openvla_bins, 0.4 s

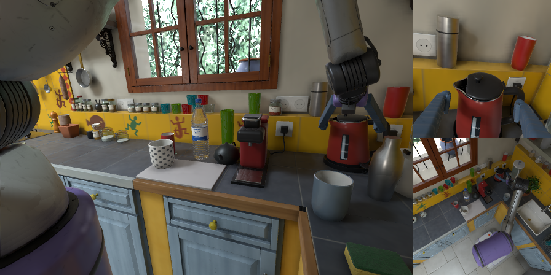R 576 -50 761, 58 25 77, 78 8 -62, 154. Camera 404, -5 -96 -29

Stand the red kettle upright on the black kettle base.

101 102 88 128 128 128 206
